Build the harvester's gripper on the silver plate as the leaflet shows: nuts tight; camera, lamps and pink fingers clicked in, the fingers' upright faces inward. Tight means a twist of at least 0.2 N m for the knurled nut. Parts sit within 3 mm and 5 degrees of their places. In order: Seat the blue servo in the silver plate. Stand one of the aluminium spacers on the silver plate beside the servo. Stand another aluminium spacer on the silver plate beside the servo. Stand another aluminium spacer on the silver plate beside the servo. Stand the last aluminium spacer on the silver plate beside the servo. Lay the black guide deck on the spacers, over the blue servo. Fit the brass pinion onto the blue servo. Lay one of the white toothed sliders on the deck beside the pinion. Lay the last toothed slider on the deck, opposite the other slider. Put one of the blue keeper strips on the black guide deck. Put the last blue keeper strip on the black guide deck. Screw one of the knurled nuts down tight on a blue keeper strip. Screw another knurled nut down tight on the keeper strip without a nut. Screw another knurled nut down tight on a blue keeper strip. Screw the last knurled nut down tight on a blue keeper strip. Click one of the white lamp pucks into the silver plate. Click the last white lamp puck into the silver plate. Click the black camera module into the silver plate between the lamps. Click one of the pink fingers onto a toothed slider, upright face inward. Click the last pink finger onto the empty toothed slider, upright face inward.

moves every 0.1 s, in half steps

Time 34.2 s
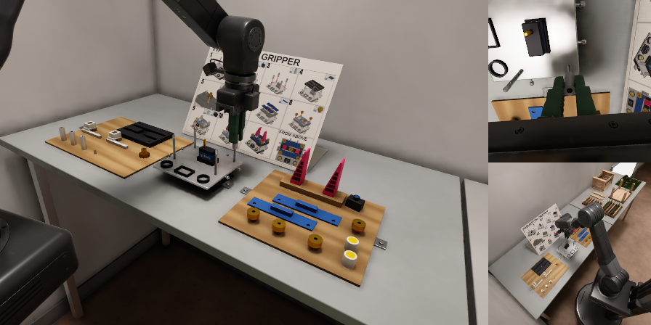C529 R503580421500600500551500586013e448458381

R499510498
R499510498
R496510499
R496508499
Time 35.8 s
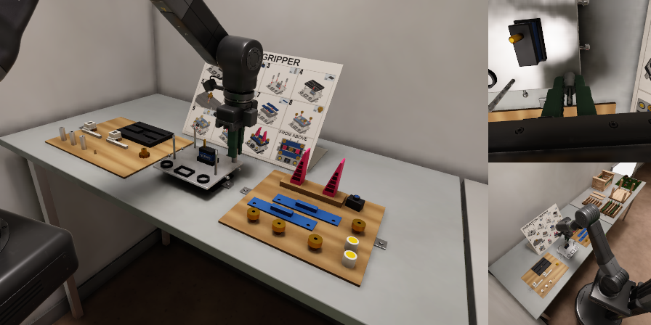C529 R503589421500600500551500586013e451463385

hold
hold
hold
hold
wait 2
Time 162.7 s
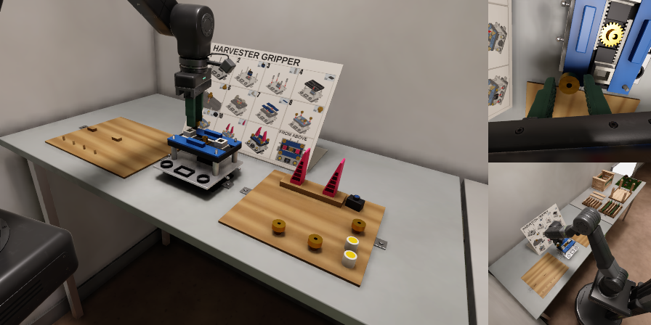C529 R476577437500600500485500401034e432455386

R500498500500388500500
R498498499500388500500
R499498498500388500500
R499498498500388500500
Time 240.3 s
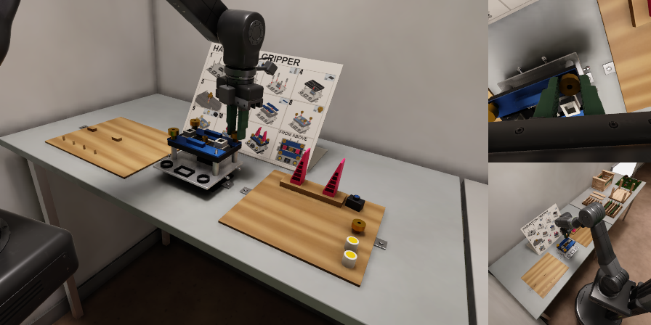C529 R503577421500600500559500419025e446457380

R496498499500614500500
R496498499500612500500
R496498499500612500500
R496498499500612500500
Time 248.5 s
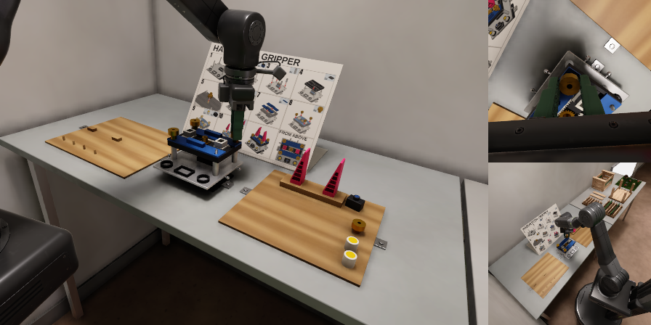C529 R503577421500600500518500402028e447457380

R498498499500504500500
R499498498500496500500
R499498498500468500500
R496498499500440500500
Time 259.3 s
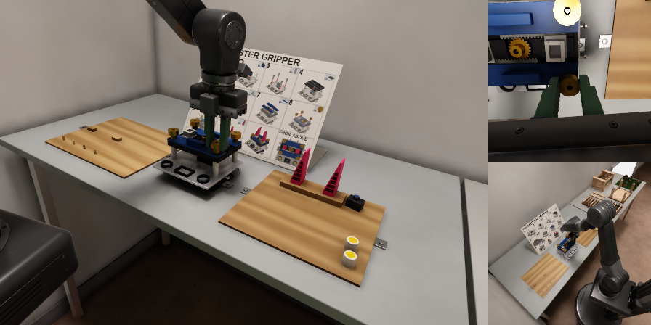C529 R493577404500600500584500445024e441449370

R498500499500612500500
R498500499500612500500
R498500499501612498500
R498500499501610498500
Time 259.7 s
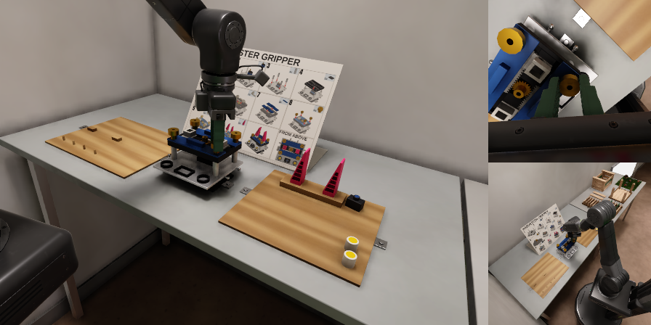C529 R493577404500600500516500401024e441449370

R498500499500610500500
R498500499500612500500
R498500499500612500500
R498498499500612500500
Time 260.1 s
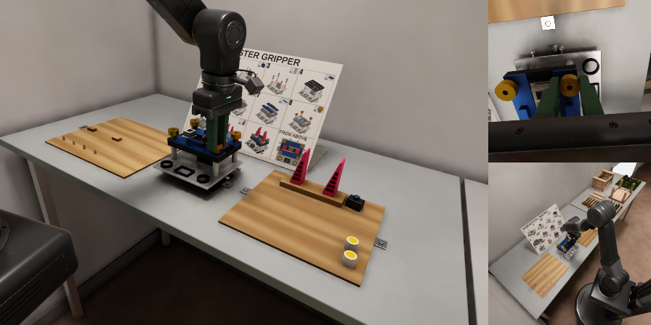C529 R493577404500600500438500421024e441449370

R498498499500612500500
R498498499500612500500
R498498499500612500500
R498498499500612500500
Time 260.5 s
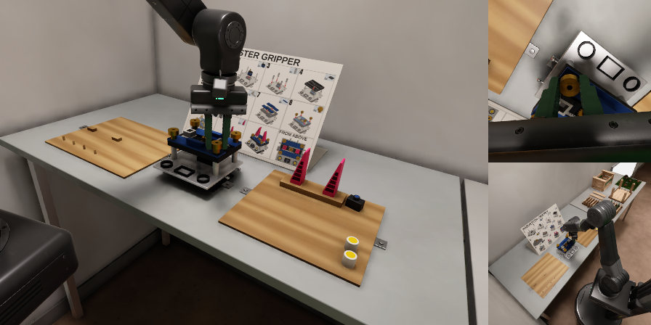C529 R493577404500600500400500493024e441449370

R498498499500612500500
R498498499500604500511
R498498499500564500500
R498498499500524500500
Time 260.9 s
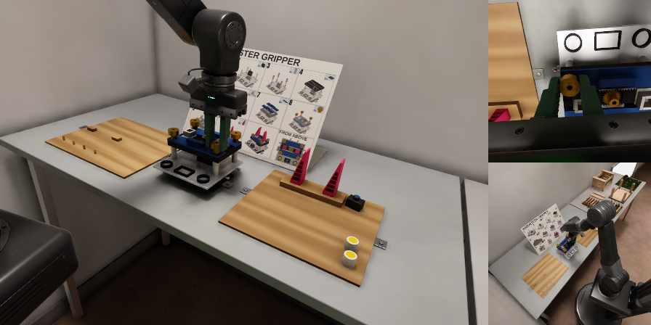C529 R493577404500600500413500550024e441449370

hold
hold
hold
R499500498500492500500
R498500499500454500500
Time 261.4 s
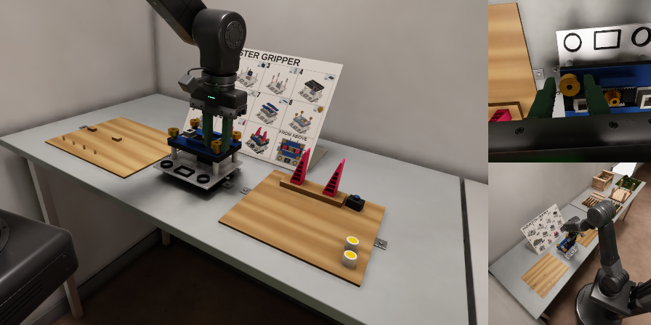C529 R493577404500600500413500549035e441449370

R498498499500412500500
R496498499500392500500
R499498498500388500500
R499498498500388500500
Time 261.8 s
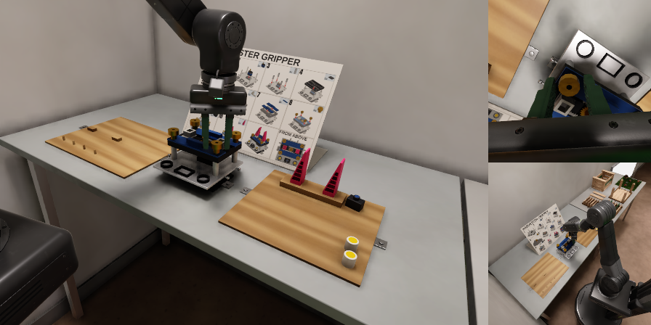C529 R493577404500600500402500478035e441449370

R498498499500388500500
R498500499500388500500
R498500499500388500500
R499498498500388500500
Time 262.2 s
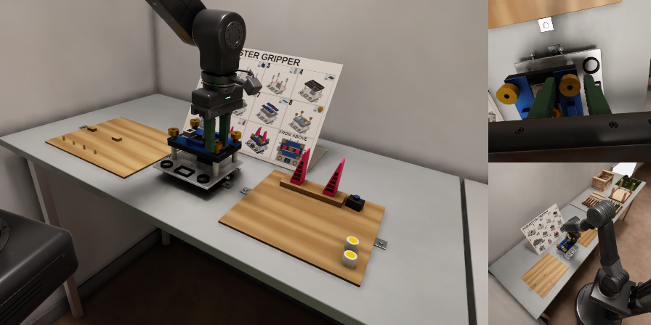C529 R493577404500600500450500413035e441450371

R499498498500388500500
R498498499500388500500
R496498499500388500500
R496498499500388500500
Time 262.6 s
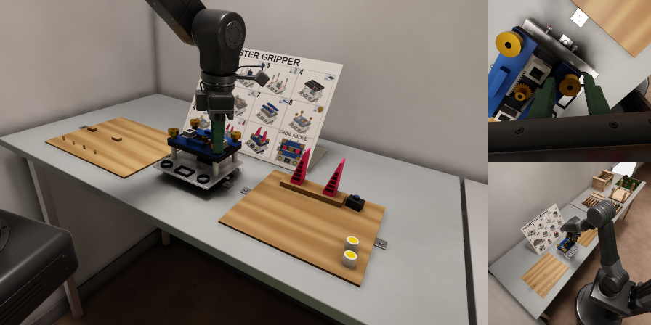C529 R493577404500600500531500405035e440449370

R499498498500388500500
R498500499500388500500
R498500499500388500500
R498498499500388500500
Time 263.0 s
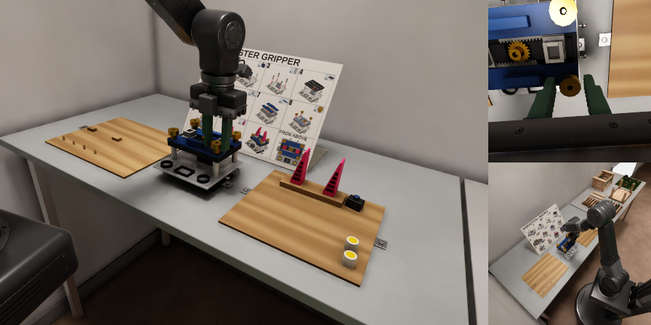C529 R493577404500600500591500459035e440449370

R499498498500388500500
R499498498500388500500
R498498499500388500500
R498498499500388500500
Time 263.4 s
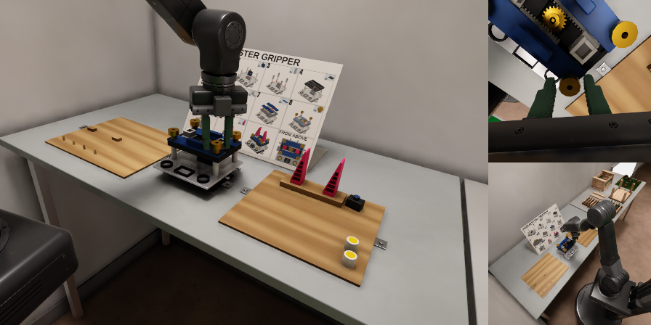C529 R493577404500600500592500540035e441449370

R498498499500388500500
R499498498500388500500
R499500498500388500500
R498500499501388498500
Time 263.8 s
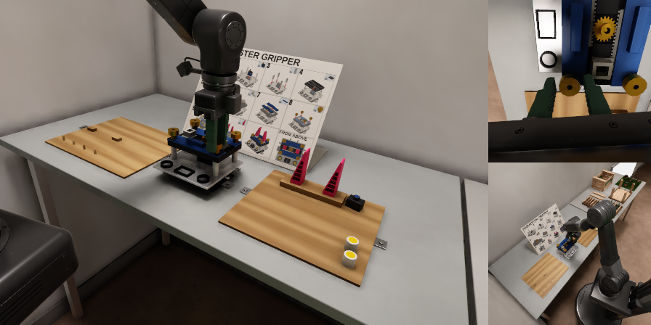C529 R493577404500600500532500595035e441450370

R498498499501388498500
R498498499500388500500
R499498498500394500466
R499498498500432500500
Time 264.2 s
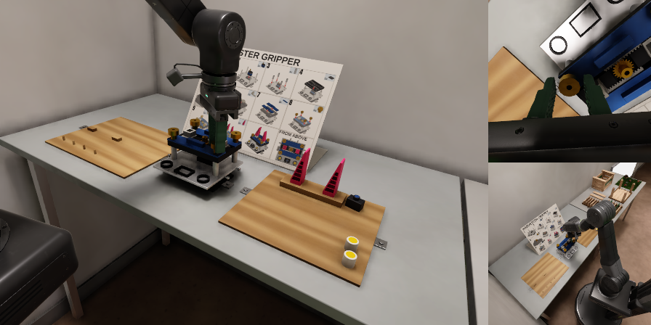C529 R493577404500600500453500588035e441449370

R496498499500472500500
hold
hold
hold
hold
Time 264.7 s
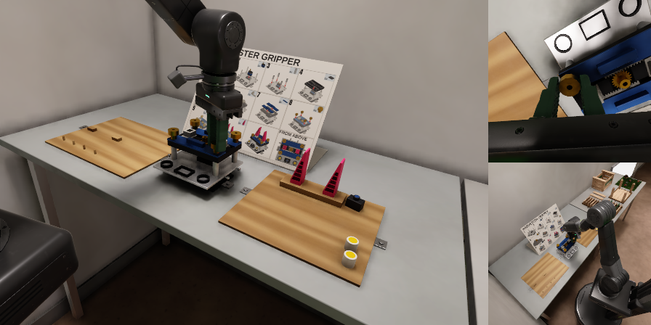C529 R493577404500600500442500582025e440449370

R498498499500546500500
R498498499500592500500
R498498499500612500500
R498498499500612500500
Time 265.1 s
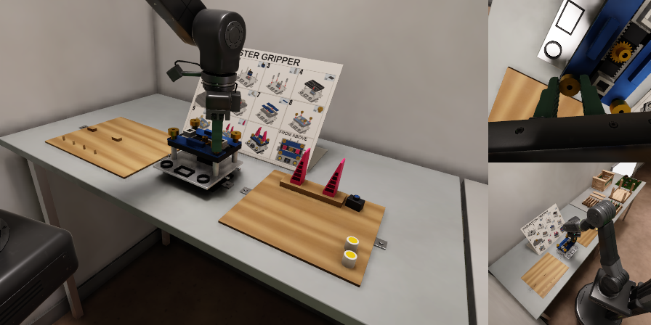C529 R493577404500600500503500600025e441449370

R498498499500612500500
R498498499500612500500
R498498499501612498500
R498498499501614498500
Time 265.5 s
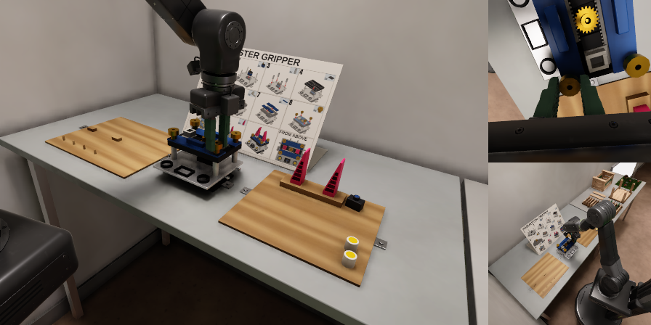C529 R493577404500600500576500565025e441449370

R498498499500614500500
R498498499500612500500
R498498499500612500500
R498498499500612500500
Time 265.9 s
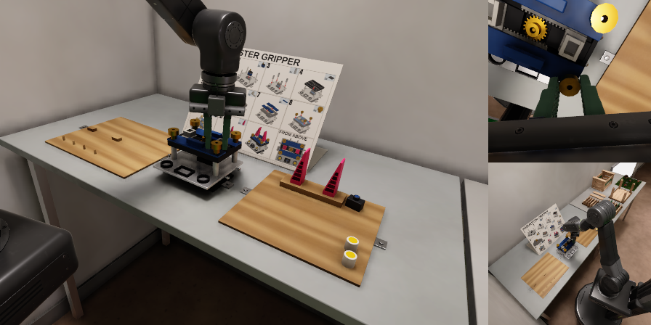C529 R493577404500600500599500487025e441450371

R498498499501612498500
R498498499501612498500
R498498499500614500500
R498498499500614500500
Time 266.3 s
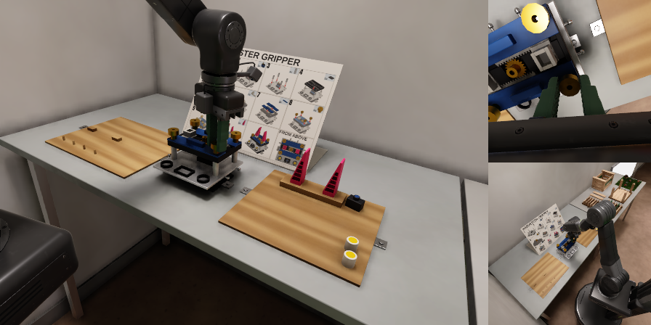C529 R493577404500600500556500417025e441450370

R498498499500612500500
R498498499500612500500
R498498499501612498500
R498498499501612498500
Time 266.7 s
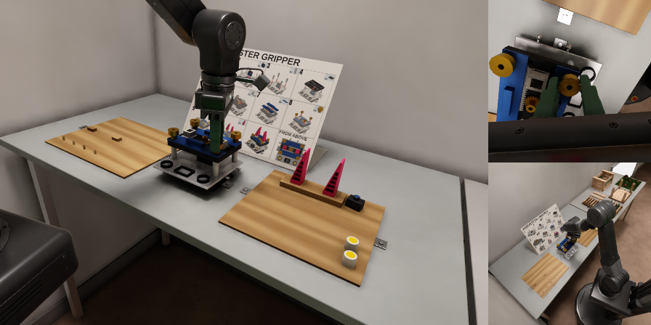C529 R493577404500600500477500403025e441449370

R498498499500612500500
R498498499500614500500
R498498499500614500500
R498498499500612500500
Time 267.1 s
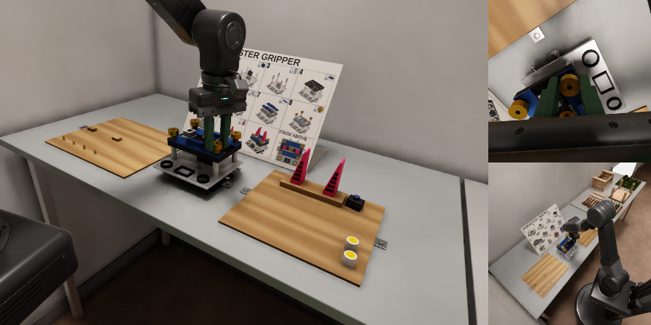C529 R493577404500600500412500452025e441450370

R498498499500612500500
R498498499500612500500
R498498499500612500500
R498498499500606500510
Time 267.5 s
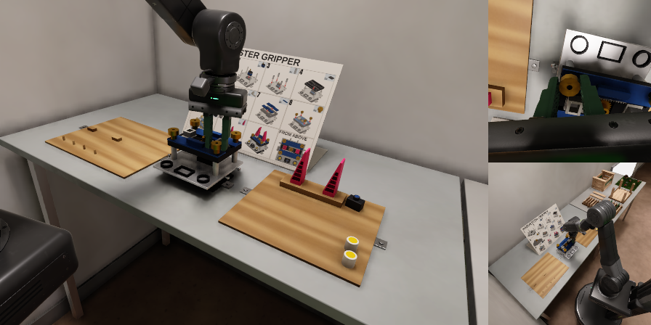C529 R493577404500600500405500532025e441450370

R498498499500568500509
hold
hold
R497498497500492500500
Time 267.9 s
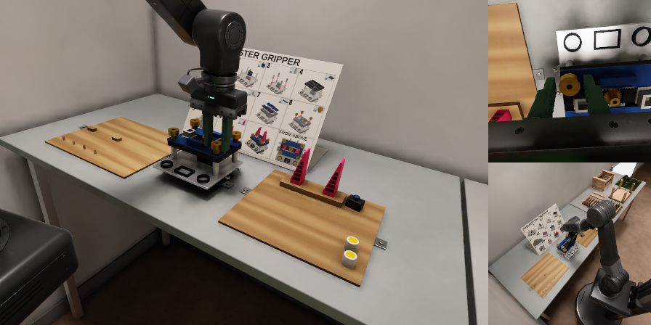C529 R493577404500600500413500550034e441450370

R499498498500454500500
R498498499500412500500
R498498499500392500500
R498498499500388500500
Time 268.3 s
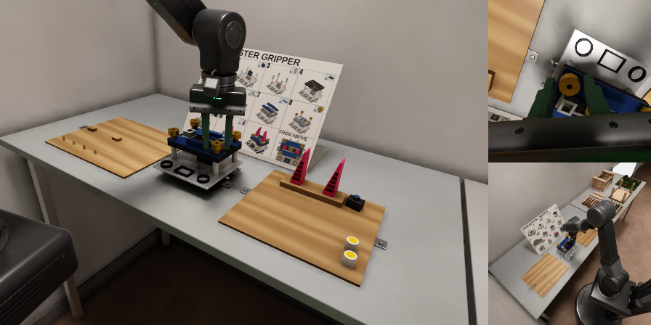C529 R493577404500600500401500489034e441450370

R499498498500388500500
R499500498500388500500
R498500499500388500500
R496498499500388500500
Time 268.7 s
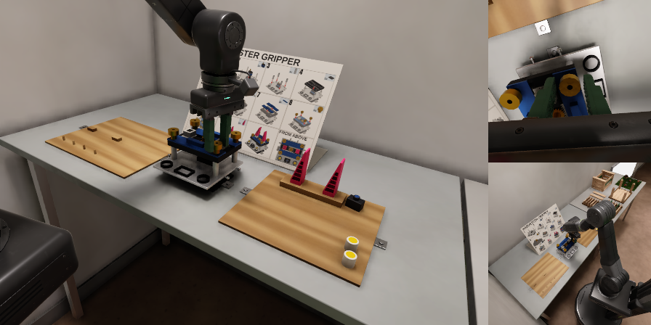C529 R493577404500600500442500419034e441450371

R496498499500388500500
R499498498500388500500
R499498498500388500500
R498498499500388500500
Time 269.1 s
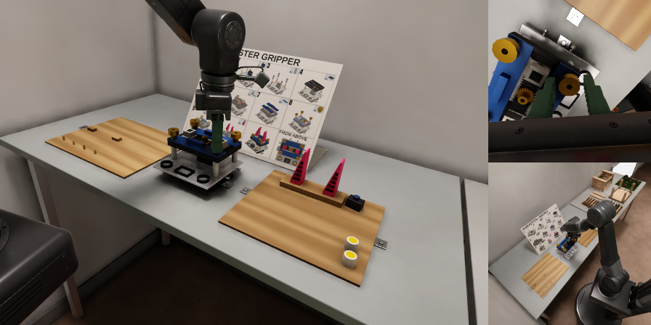C529 R493577404500600500521500402034e440449370

R498498499500388500500
R498500499500388500500
R499498498500388500500
R499498498500388500500
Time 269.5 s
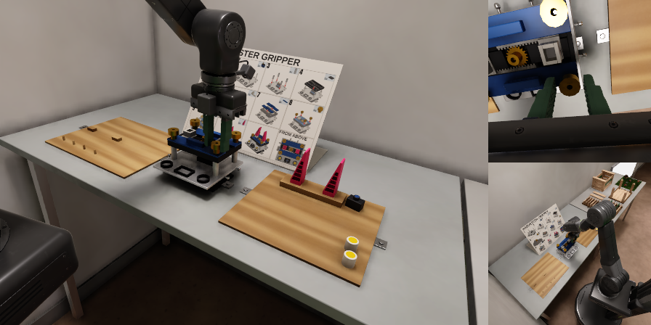C529 R493577404500600500587500450034e440449370

R498498499500388500500
R498500499500388500500
R498498499500388500500
R499498498500388500500
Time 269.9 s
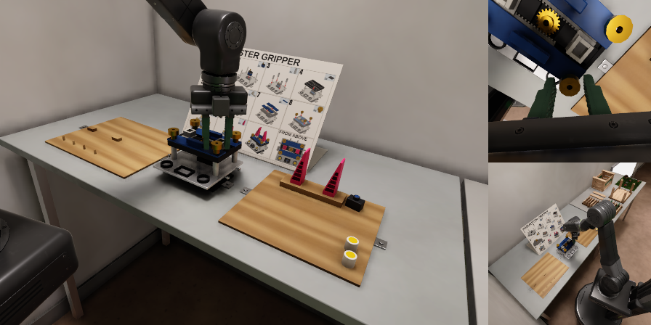C529 R493577404500600500595500530034e441449370

R498498499500388500500
R498498499501388498500
R498498499501388498500
R497498497500388500500
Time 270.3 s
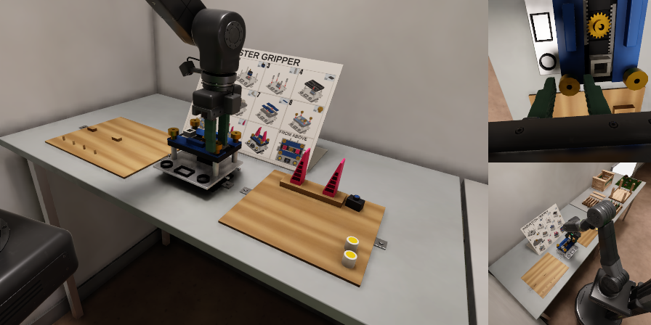C529 R493577404500600500541500591034e440449370

R499500498500388500500
R498500499500388500500
R498498499500388500500
R498498499500394500466
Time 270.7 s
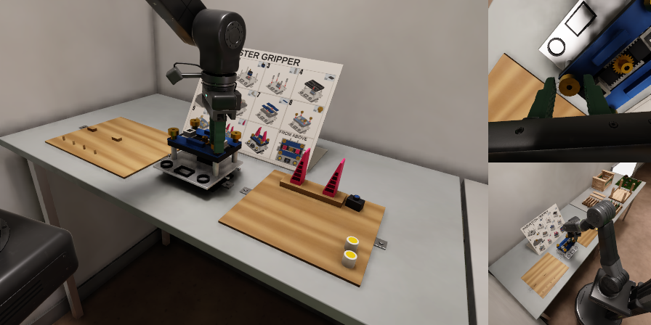C529 R493577404500600500461500592034e441450370

R499498498500432500500
R498498499500472500500
R498498499
hold
